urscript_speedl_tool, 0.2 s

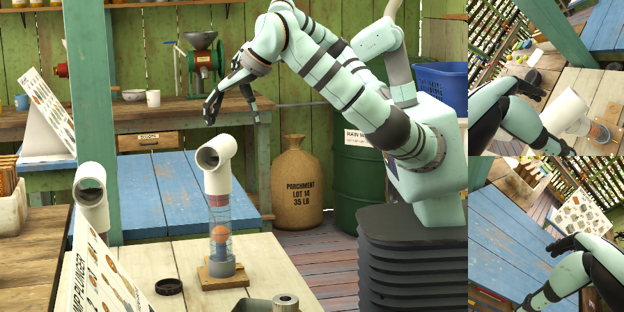R 43 239 2113, 0 100 0, -100 0 3, 81, tips 13 -10 103, 18 89 104, 3 90 105. L -11 254 1382, 0 100 0, 96 0 -27, 81, tips 12 8 104, 18 -87 105, 4 -88 105. Base. Camera 601, -1 23 97, 100 4 0

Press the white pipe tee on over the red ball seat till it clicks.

speedl(in_tool([0.002, -0.004, -0.002, 0.00, 0.00, 0.00]), a=5) # right
rq_move(0) # right
set_thumb([0.000, 0.000, 0.000]) # right
set_index([0.000, 0.000, 0.000]) # right
set_middle([0.000, 0.000, 0.000]) # right
speedl(in_tool([0.055, 0.220, 0.004, 0.00, 0.00, 0.00]), a=5) # left
rq_move(0) # left
set_thumb([0.000, 0.000, 0.000]) # left
set_index([0.000, 0.000, 0.000]) # left
set_middle([0.000, 0.000, 0.000]) # left
set_base([0.000, 0.000, 0.00])
